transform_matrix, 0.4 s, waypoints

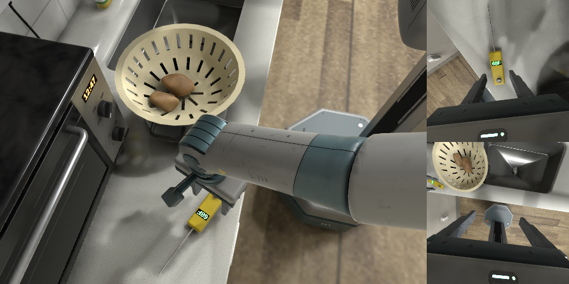R 435 75 420, 0 0 -100, 0 -100 0, 128. L 484 550 45, -1 0 -100, 92 -38 -1, 66. Camera 427 765 730, 11 -45 -88, -97 -23 0
right matrix: 1.000 0.000 -0.001 0.435 0.000 -1.000 -0.002 0.075 -0.001 0.002 -1.000 0.420; gripper: 0.128
left matrix: 0.381 0.924 -0.007 0.484 0.924 -0.381 -0.003 0.550 -0.006 -0.005 -1.000 0.045; gripper: 0.066

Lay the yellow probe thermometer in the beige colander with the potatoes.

right matrix: 1.000 0.000 -0.001 0.436 0.000 -1.000 -0.001 0.076 -0.001 0.001 -1.000 0.419
left matrix: 0.381 0.925 -0.007 0.487 0.925 -0.381 -0.001 0.559 -0.004 -0.006 -1.000 0.041
